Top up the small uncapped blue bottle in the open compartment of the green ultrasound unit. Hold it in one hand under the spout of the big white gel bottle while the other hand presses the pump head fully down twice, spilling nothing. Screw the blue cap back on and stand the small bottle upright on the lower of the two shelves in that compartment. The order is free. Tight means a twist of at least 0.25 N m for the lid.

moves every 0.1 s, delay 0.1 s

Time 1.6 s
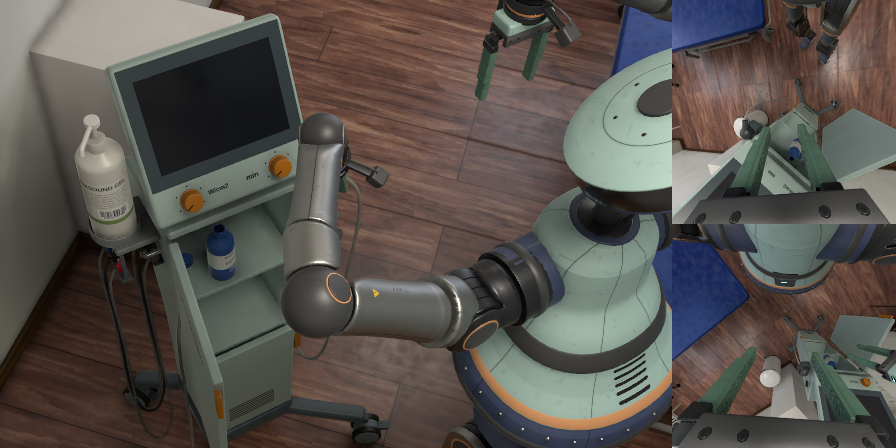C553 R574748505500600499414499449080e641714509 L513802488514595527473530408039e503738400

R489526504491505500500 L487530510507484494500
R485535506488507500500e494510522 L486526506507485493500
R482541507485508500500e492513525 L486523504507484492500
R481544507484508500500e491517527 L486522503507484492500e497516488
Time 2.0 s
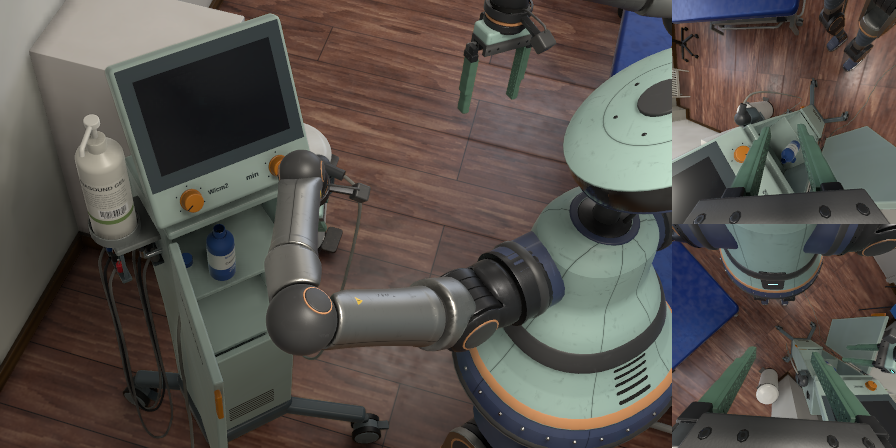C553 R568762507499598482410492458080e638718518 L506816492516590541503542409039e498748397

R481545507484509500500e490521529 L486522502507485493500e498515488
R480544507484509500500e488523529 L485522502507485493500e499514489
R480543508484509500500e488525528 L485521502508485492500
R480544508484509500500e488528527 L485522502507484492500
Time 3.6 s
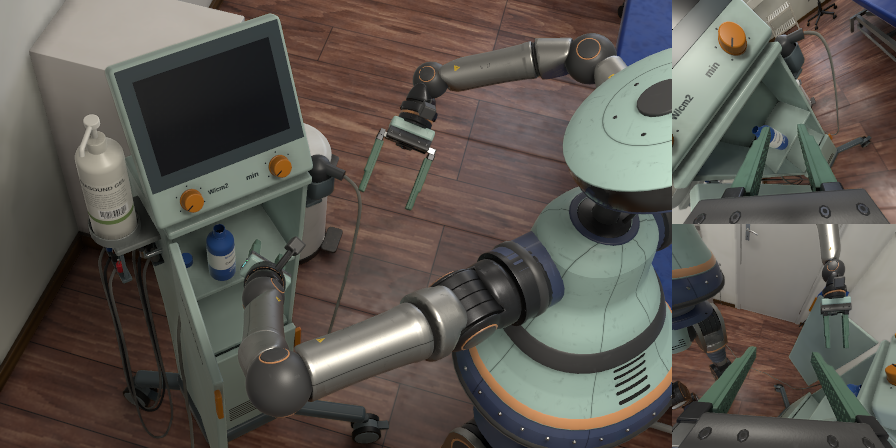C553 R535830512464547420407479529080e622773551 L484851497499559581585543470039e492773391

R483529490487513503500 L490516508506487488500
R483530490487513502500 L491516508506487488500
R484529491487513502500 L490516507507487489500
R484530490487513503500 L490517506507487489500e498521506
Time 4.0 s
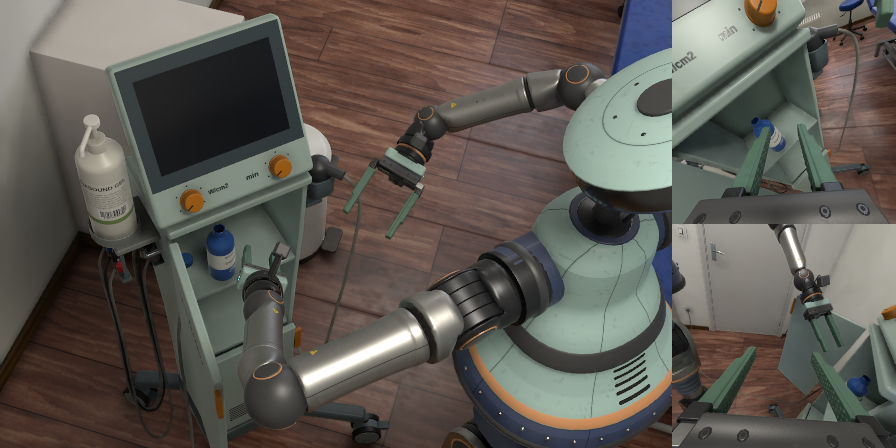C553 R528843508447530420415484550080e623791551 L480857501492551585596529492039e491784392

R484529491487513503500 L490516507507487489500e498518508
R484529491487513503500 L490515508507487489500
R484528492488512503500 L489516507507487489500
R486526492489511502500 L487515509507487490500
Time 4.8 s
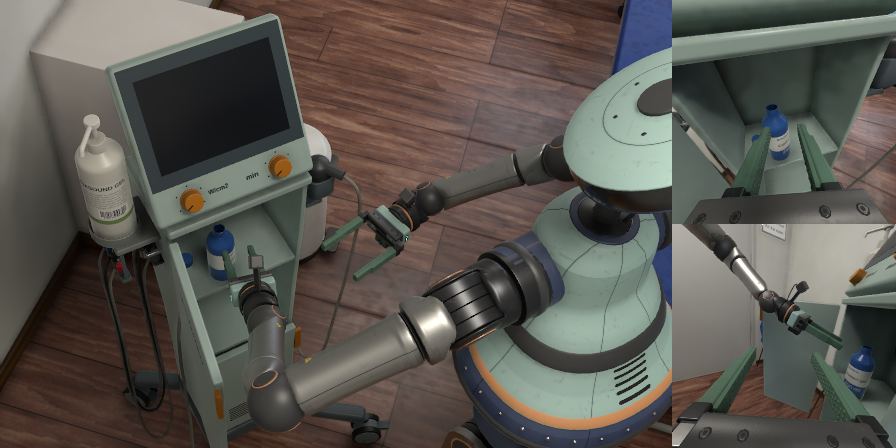C553 R517863502424502435435500576080e623823537 L468869511471535589595501530039e492805400

L482502516506494502500
R500500499 L488501511504496502500
L493501506502498501500
hold
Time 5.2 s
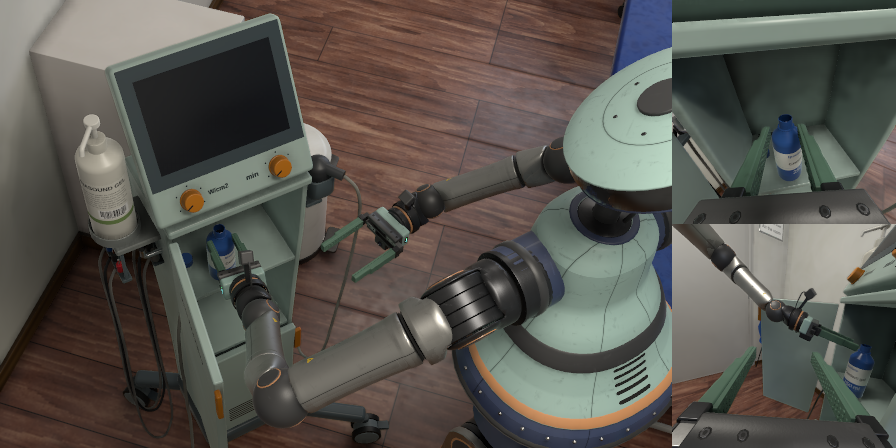C553 R516863502423502436436500577080e623824536 L461870518464527589593500537039e493814406

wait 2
L499500501
L499500503
L498500507
L497501510
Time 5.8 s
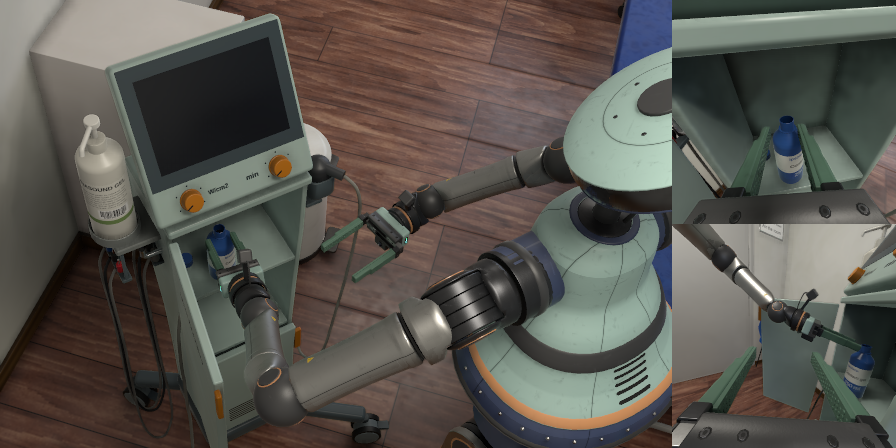C553 R516863501423502436436500577080e623824536 L460870519464526589593500537039e493815407

L497501513
L497501514
L497501513
L497501511
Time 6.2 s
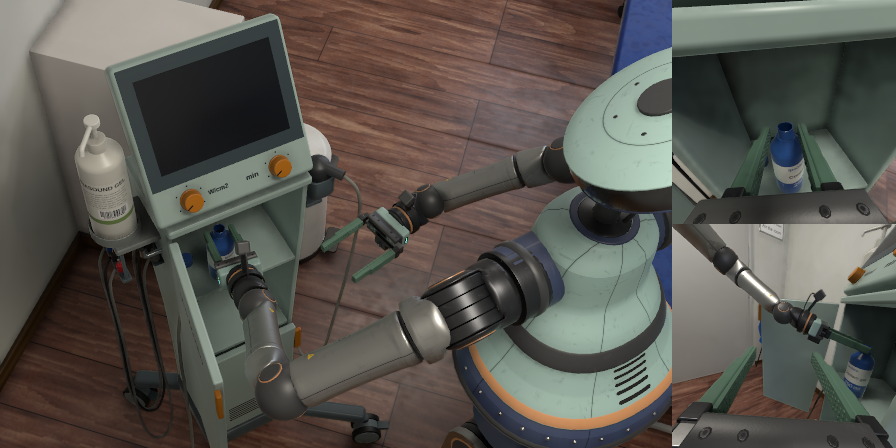C553 R516863501423502436436500577080e623824536 L459870524464526589593500537039e494817411

L498500508
L498500504
hold
L500500501
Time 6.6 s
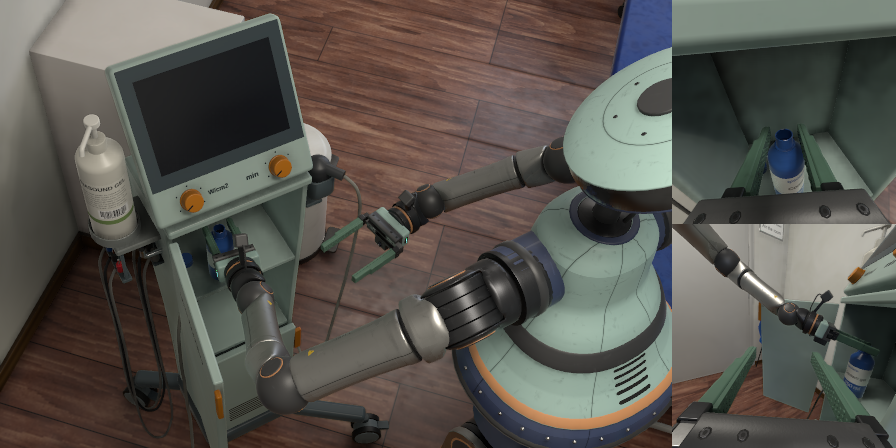C553 R516863501423502436436500577080e623824536 L458871527464527589593500538039e494819414

L500500501500500500497
L500500500
L500500499500500500497
hold
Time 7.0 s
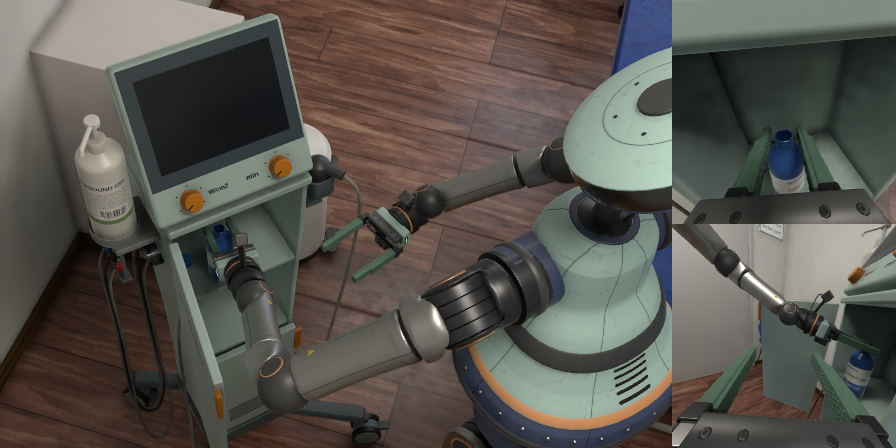C553 R516863501423502436436500577080e623824536 L458871528464527589593500538036e494819414

L500500500500500500497
hold
L500500500500500500497
hold
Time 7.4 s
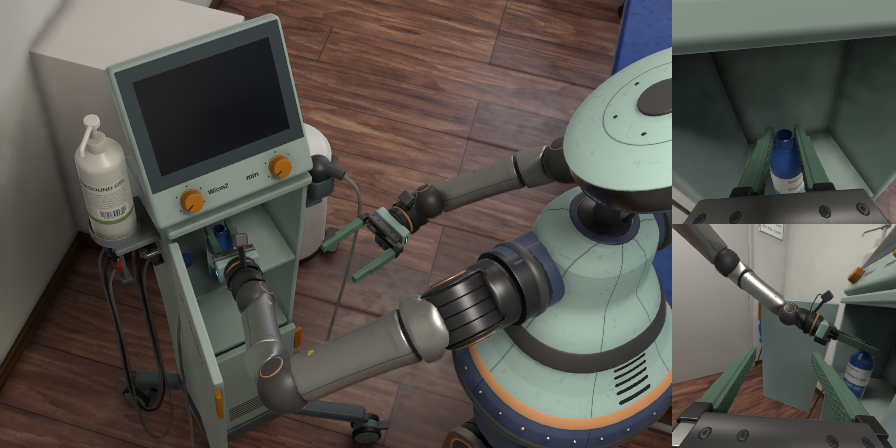C553 R516863501423502436436500577080e623824536 L458871527464527589593500538030e494819414

L500500500500500500497
hold
L500500500500500500497
hold
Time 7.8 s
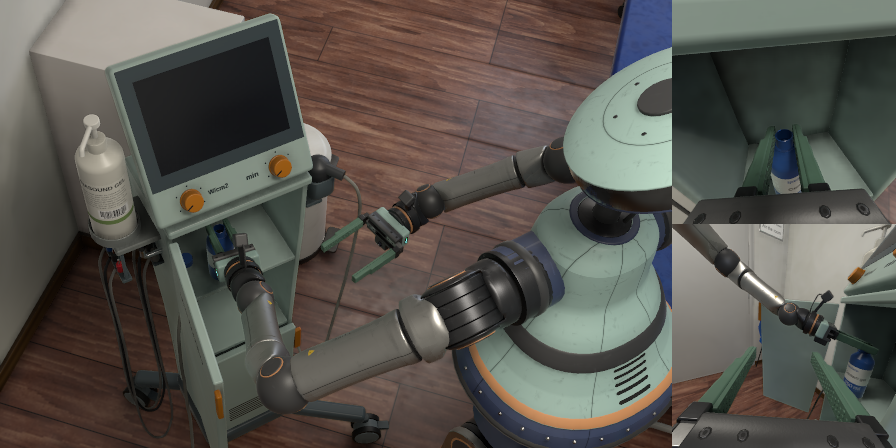C553 R516863501423502436436500577080e623824536 L458871527464527589593500537024e494819414

hold
L500500500500500500497
hold
hold
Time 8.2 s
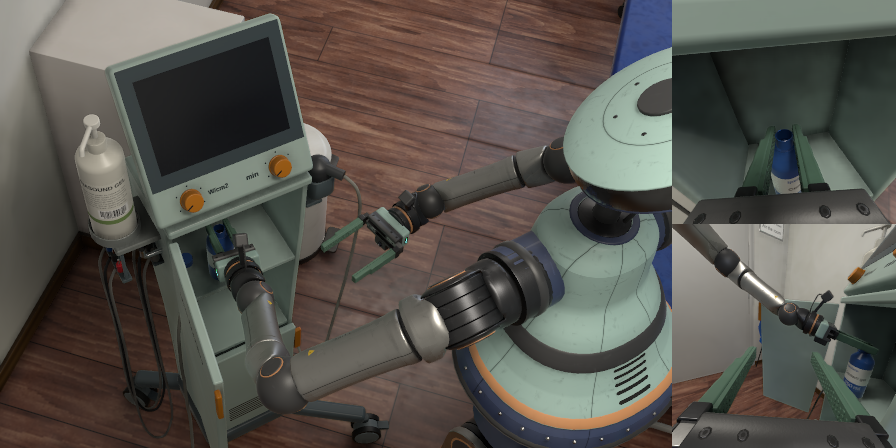C553 R516863501423502436436500577080e623824536 L458871527464527589593500537024e494819414

L500499500
L501497499
L502495497
L504493495
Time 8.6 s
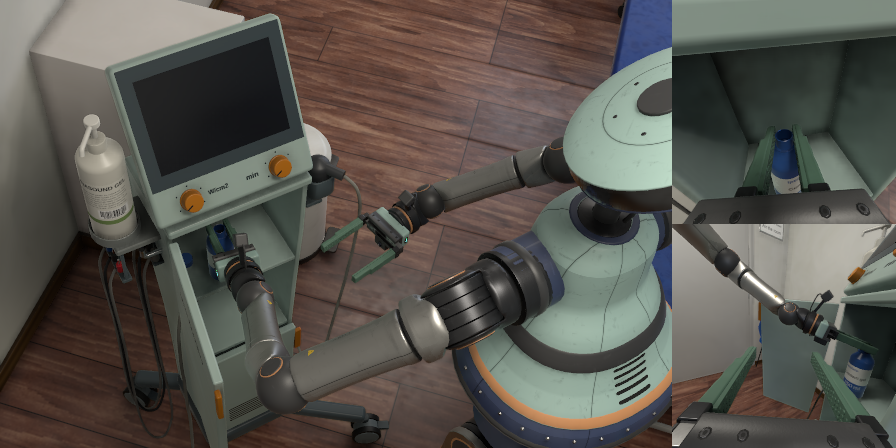C553 R516863501423502436436500577080e623824536 L458871527464527589593500537024e494819413

L508494489
L513494483501501500500
L517496478501502500500e497485481
L521497475500503500500
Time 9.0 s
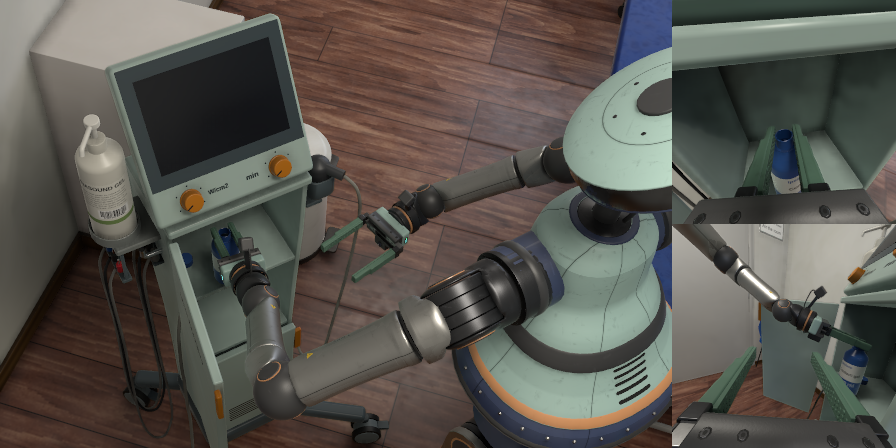C553 R516863501423502436436500577080e623824536 L462868522464527590593500537024e493815409

L525497474500503500500
L527494474501504499500
L530489477501505498500
L532484479501507498500
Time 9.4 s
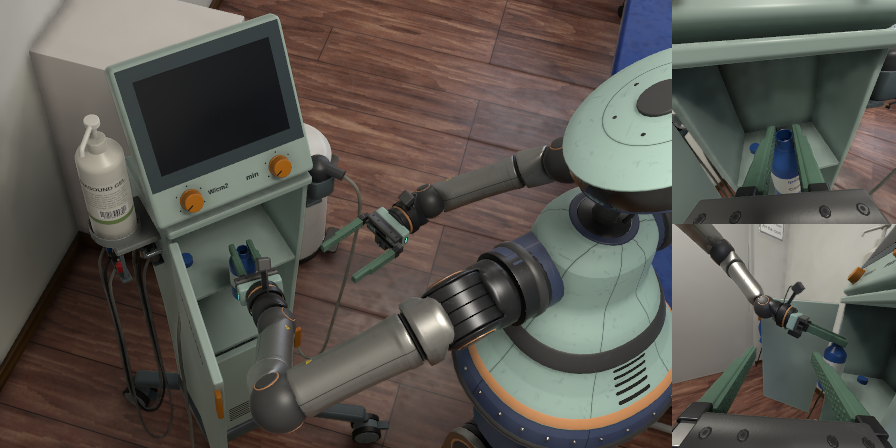C553 R516863501423502436436500577080e623824537 L472867511469526591594499533024e492808400

L535479482501509498500
L538476484501510499500
L539474486501512501500
L539473486500514502500
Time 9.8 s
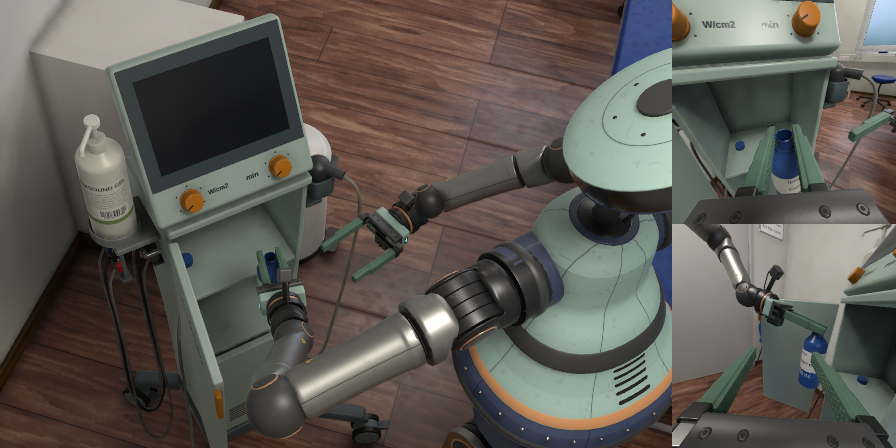C553 R516863501423502436436500577080e623824537 L489857502483526595598496519024e492792392

L534476488500513503500
L529480491500511503500
L521486494500508502500
L513491496500505501500
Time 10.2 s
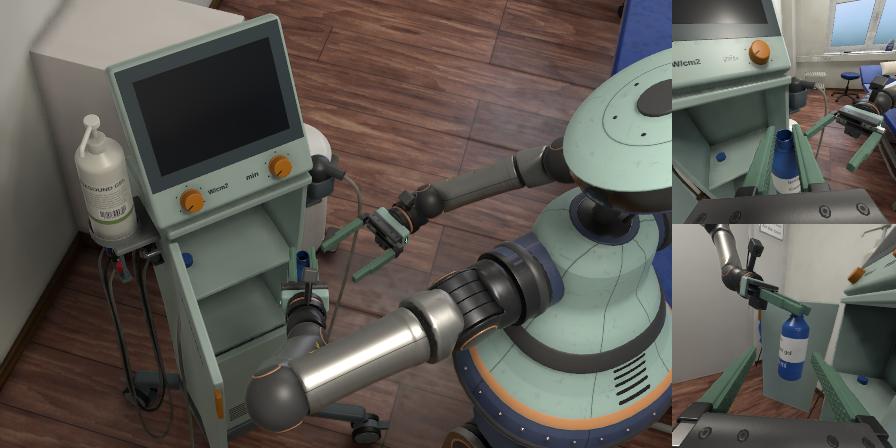C553 R516863501423502436436500577080e623824537 L502848498497526596600499503024e492783390

L506495498
hold
hold
hold
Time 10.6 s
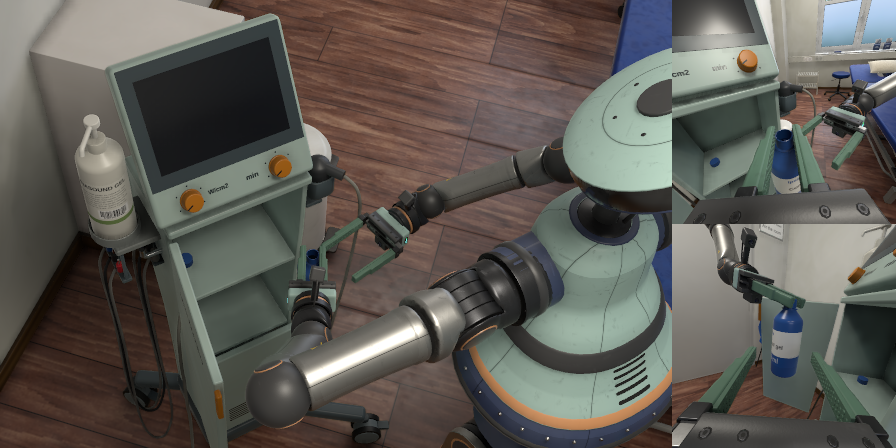C553 R516863501423502436436500577080e623824537 L505846496501527596600500499024e492779390

R499500499
R496500497
R492499494
R488499492e487498492
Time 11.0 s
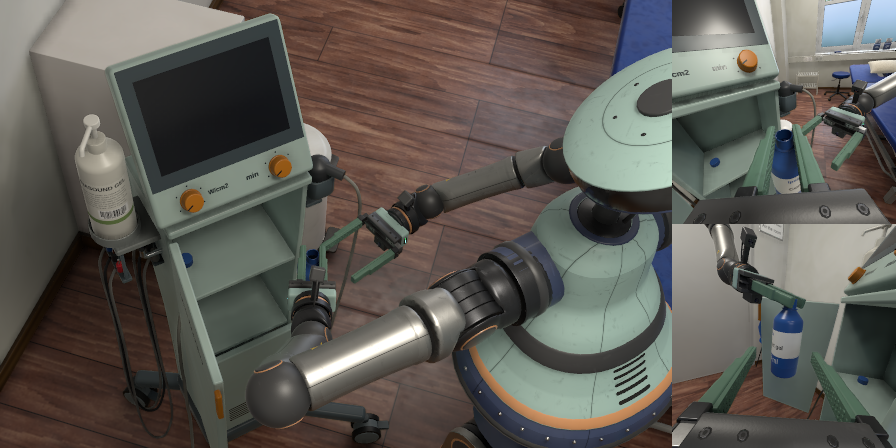C553 R515863501424502436436500577080e621824535 L505846497501526596600500499024e492780390

R485499489e483499489
R482499487e482500485
R481499486e481501483
R482498486e482501484
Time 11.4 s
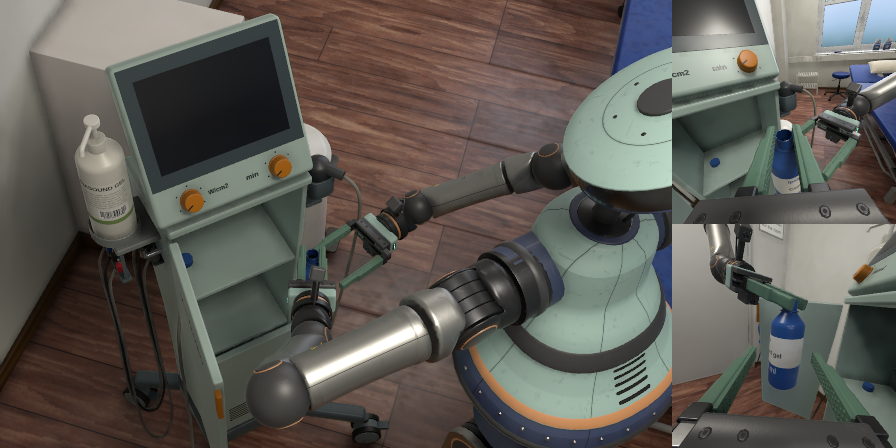C553 R509863496424502435435500576080e616824531 L505846497501526596600500499024e492780390

R484499488e484500484
R486499491e486499485
R491499494e490500490
R495500496
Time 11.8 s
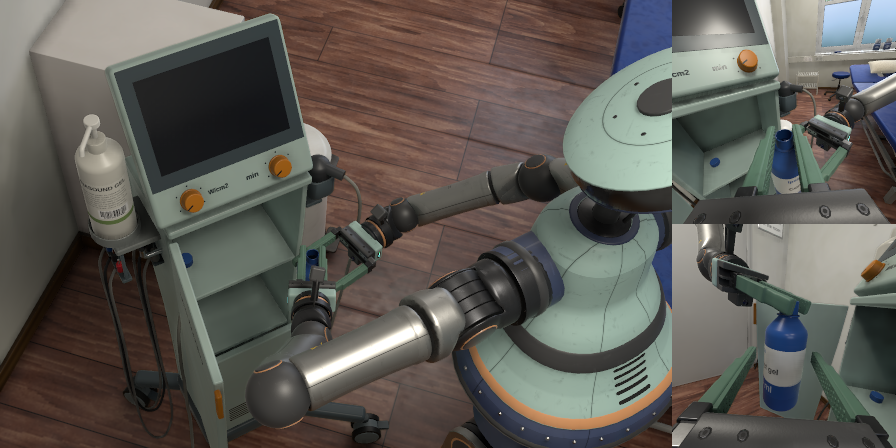C553 R502862491424502436436500576080e608824523 L505846497501526596600500499024e492780390

R497500498
hold
R500500500
R501500501500500501494
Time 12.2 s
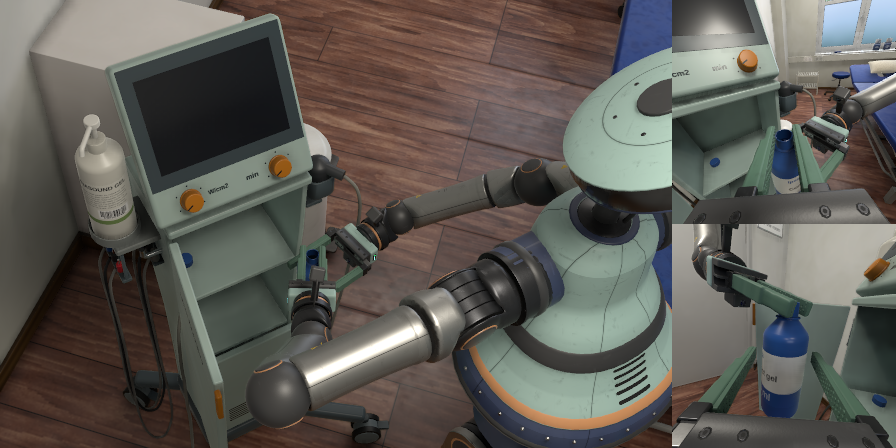C553 R500862490424502436436500577080e607824522 L505846497501526596600500499024e492780390

hold
R500500499500500500494
R500500499500500500494
R500500500500500500494
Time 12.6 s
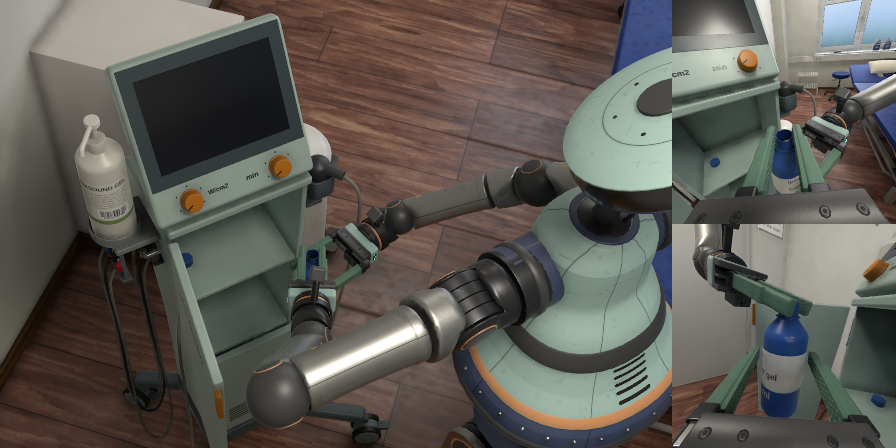C553 R501862490424502436436500576068e607824522 L505846497501526596600500499024e492780390

R500500500500500500494
R500500500500500500494
R500500500500500500494
R500500500500500500494
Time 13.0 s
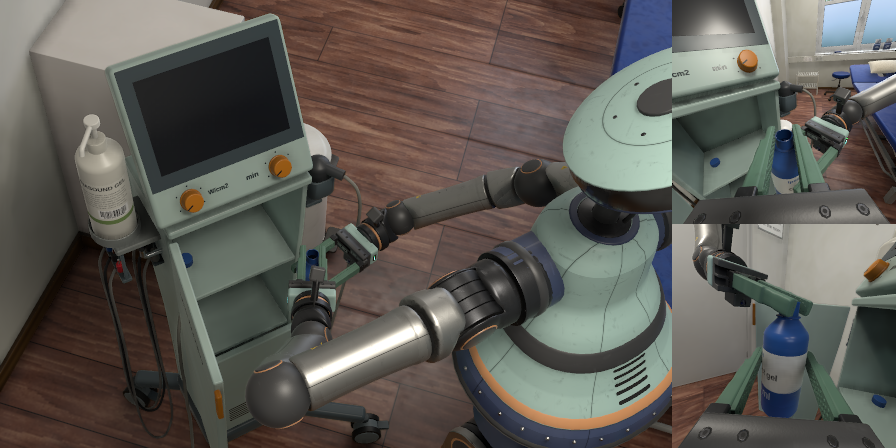C553 R501862490423502436436500577056e607824522 L505846497501526596600500499024e492780390

R500500500500500500494
hold
L501499500500500500497
R500499500500500500494
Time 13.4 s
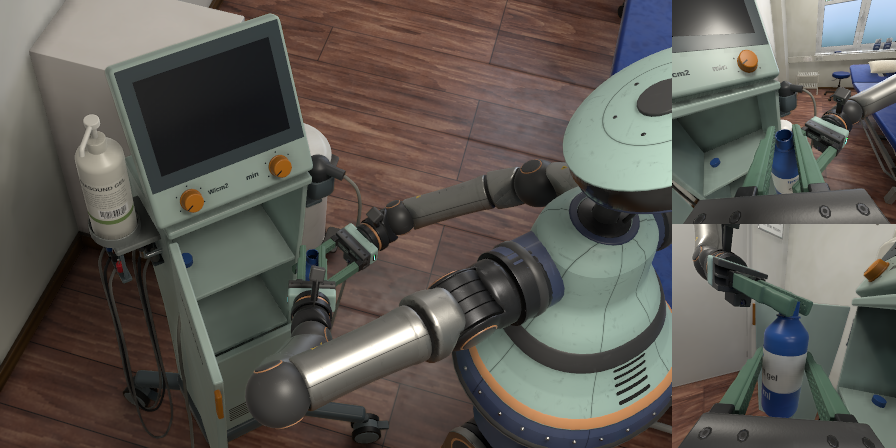C553 R501862490424502436436500576054e607824522 L505846497501526596600500499023e492780390

hold
L500500500500500500497
R500500500
hold
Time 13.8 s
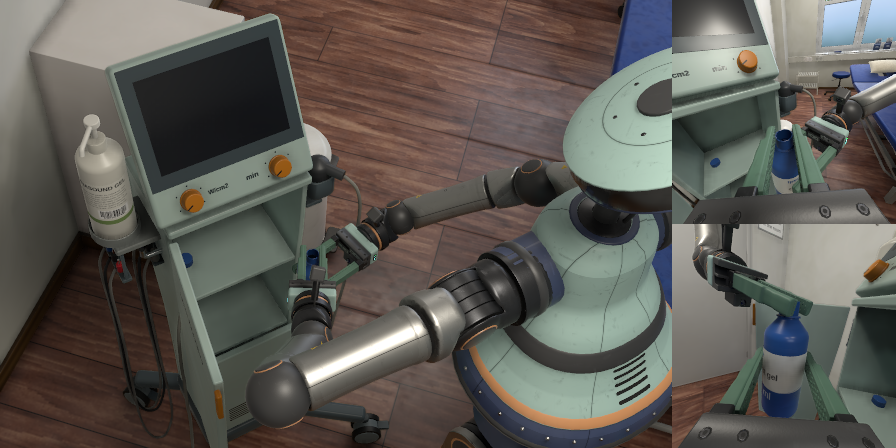C553 R501862490424502436436500576054e607824522 L505846497501526596600500499023e492780390

hold
hold
L500500500500500500512
hold
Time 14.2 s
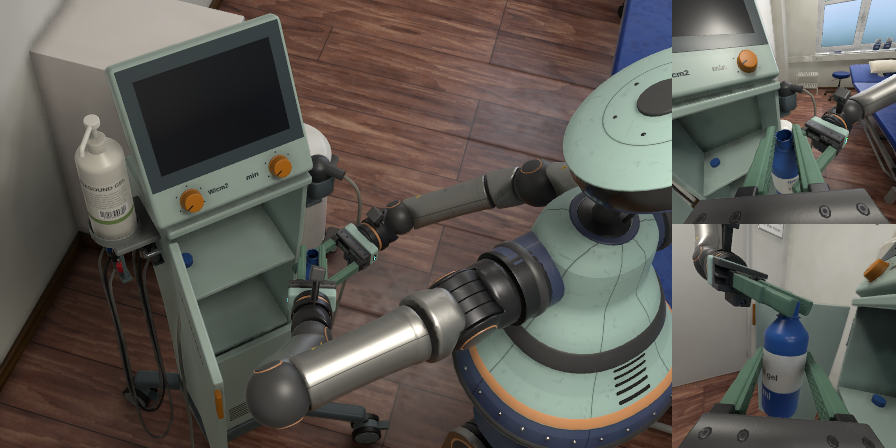C553 R501862490424502436436500577054e607824522 L505846497501526596600500499023e492780390

hold
hold
L500500498
L500499494
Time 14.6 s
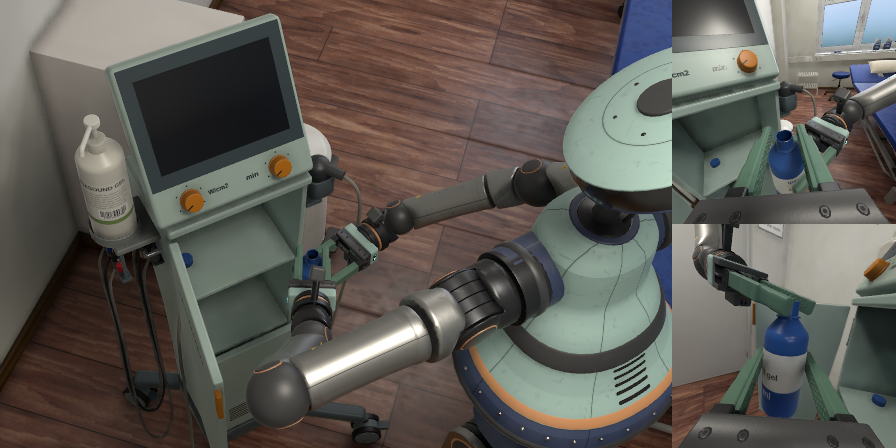C553 R501862490424502436436500577054e607824522 L505846497501526596600500499035e492780390

L500498488
L500496482
L498493478500500499500
L494490475501499496500
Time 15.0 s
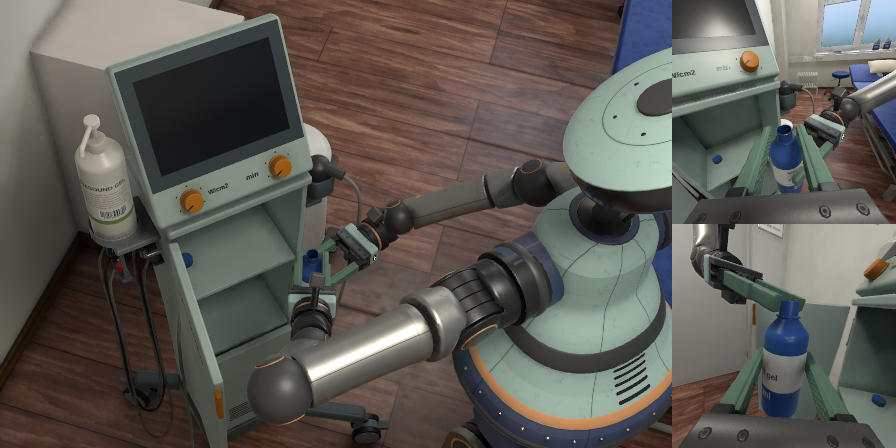C553 R501862490424502436436500576054e607824522 L505845492501526596600500499035e493775389

L489486475502498493500
L483481477502497489500
L478477479502496486500
L475475481503495484500
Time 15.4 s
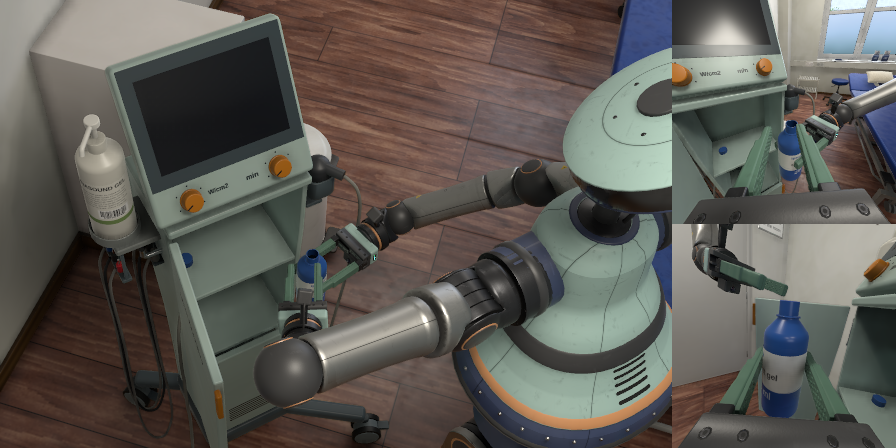C553 R501862490424502436436500576054e607824522 L500838480501524597599487502035e497758390

L474474482504495483500
L475474483503495483500
L475474483503495482500
L474474482503495482500
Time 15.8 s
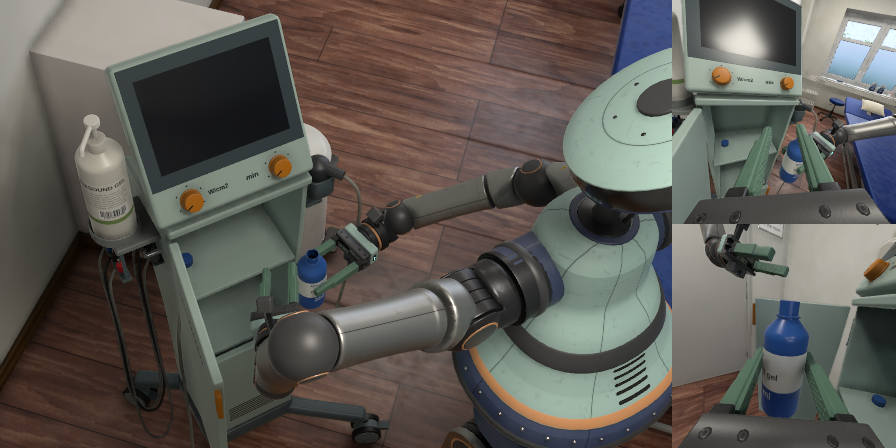C553 R501862490424502436436500576054e607824522 L489826472500520598592462508035e502746392

L474474483504495483500
L473474484504495483500
L472474488504495482500
L471475494504494483500
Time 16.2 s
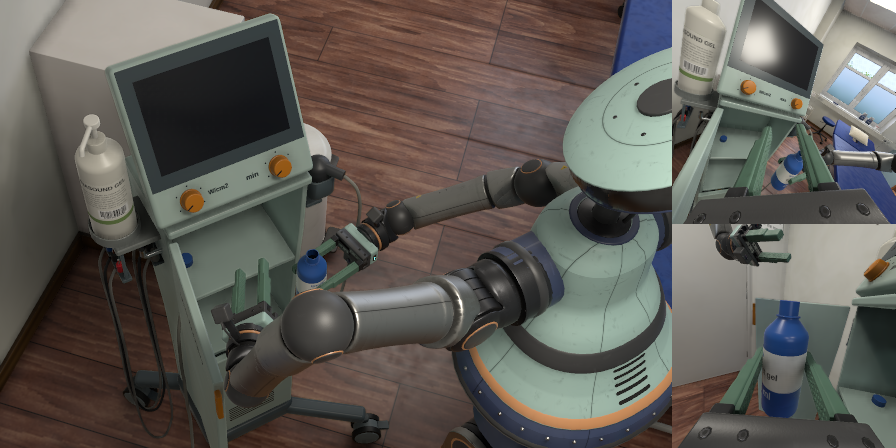C553 R501862490424502436436500576054e607824522 L477815465498516599578439512035e505740395

L470476502505494483500
L468477510506494484500
L466478515506493484500
L465477517506493483500
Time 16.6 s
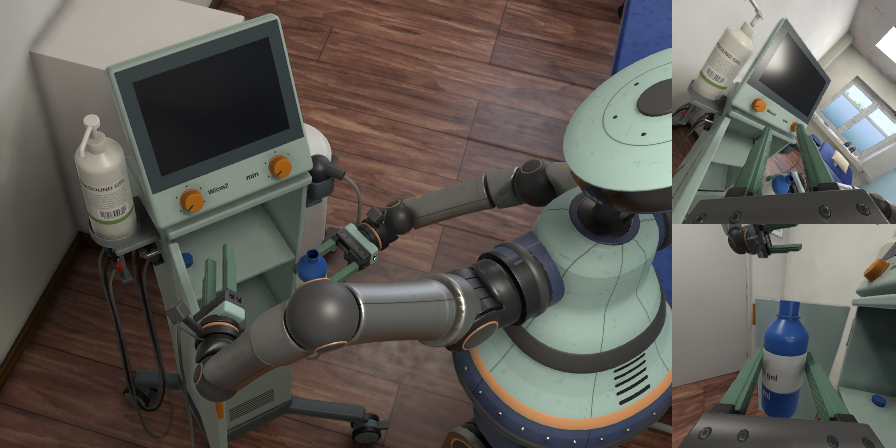C553 R501862490423502436436500577054e607824522 L464805467493510599560421513035e504739396

L466477518506493484500
L465477518506493484500
L465478518506493484500
L465478518507493483500
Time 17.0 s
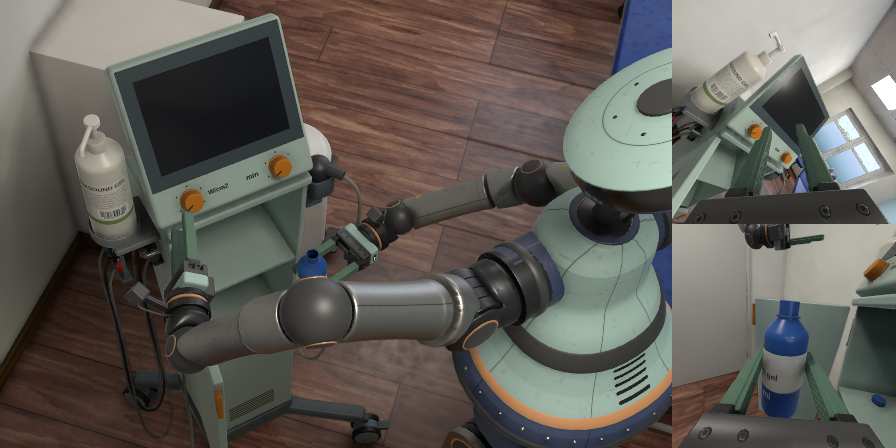C553 R501862490423502436436500577054e607824522 L450797474486505599541409511035e503740398

L465478518507493483500
L465478518506493484500
L467480518505493485500
L470483520505494487500
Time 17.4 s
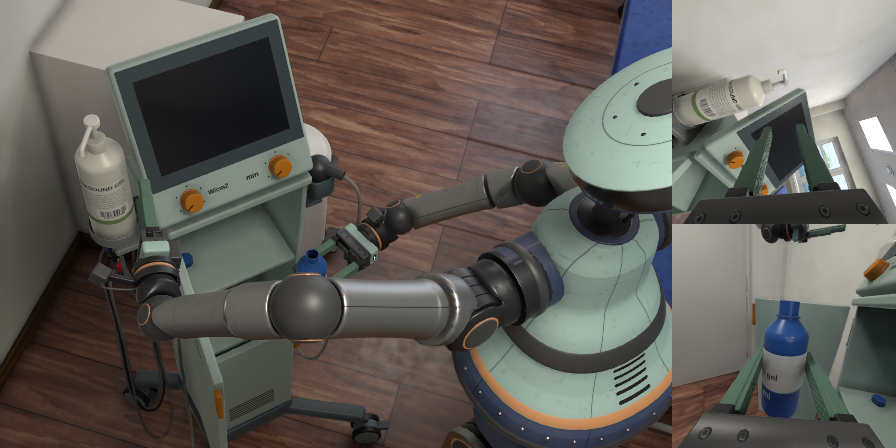C553 R501862490423502436436500577054e607824522 L433787483476501597514401504035e499743402

L476487520504495490500e492504515
L482491520502497494500
L489494517501498497500
L494498512
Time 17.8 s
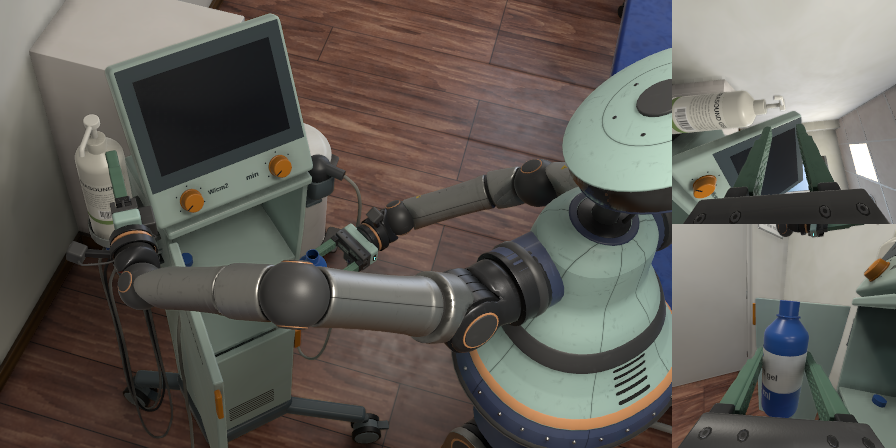C553 R501862490424502436436500576054e607824522 L423782492470500595501400500035e496744408

L498500506
hold
hold
hold
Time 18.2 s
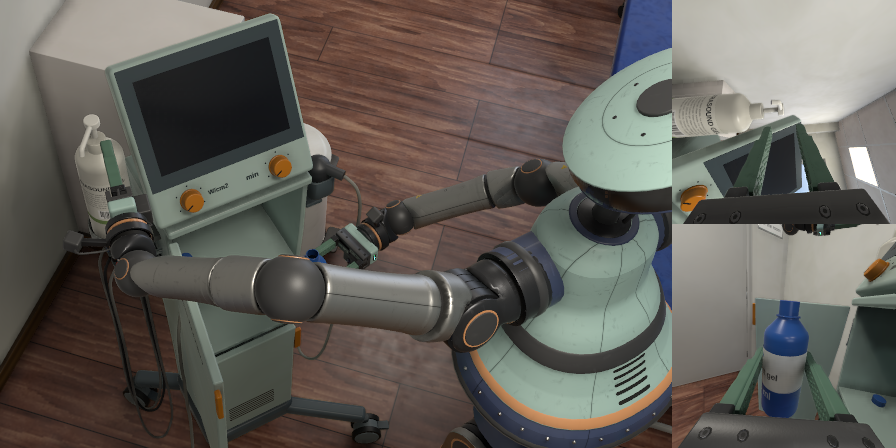C553 R501862490423502436436500577054e607824522 L422782494469500595500400500035e495745409

L500500500
hold
L500500503
L499500506
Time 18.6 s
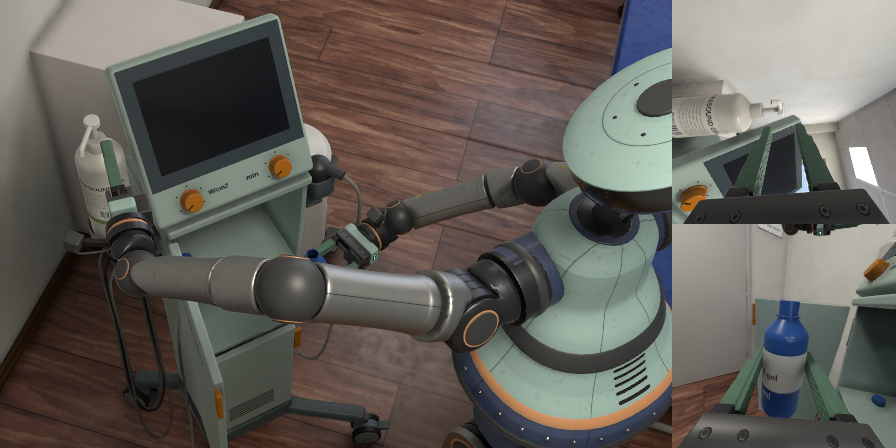C553 R501862490423502436436500577054e607824522 L422782494469500595500400500035e495745409

L498501510
L497502514
L497502516
L497502517
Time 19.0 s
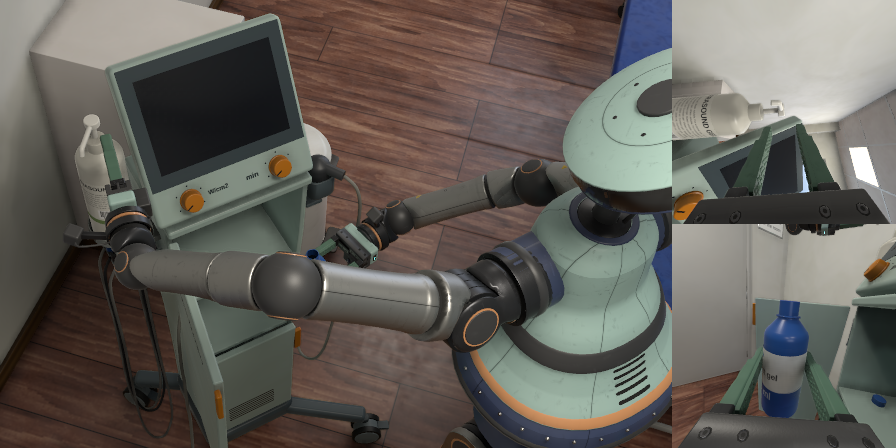C553 R501862490424502436436500577054e607824522 L421782498469500595500400500035e494746411

L496501518
L496501519
L495501519
L495501517
